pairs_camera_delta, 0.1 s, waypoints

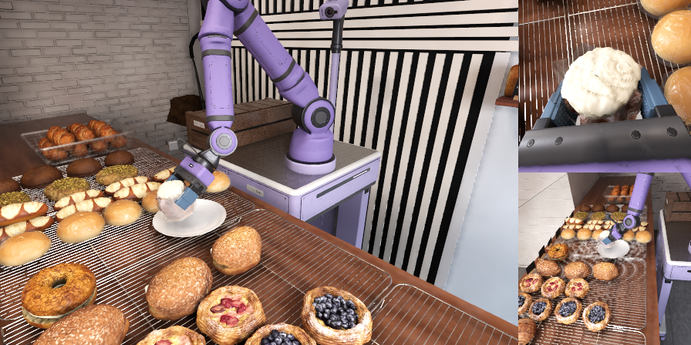R -218 62 825, -62 76 -20, -66 -36 66, 69. Camera 1400, -1 -92 -39

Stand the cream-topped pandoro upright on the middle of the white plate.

position x=+20 y=+4 z=+21 rotation rx=-10.6 ry=-1.5 rz=+7.6 grip=-1
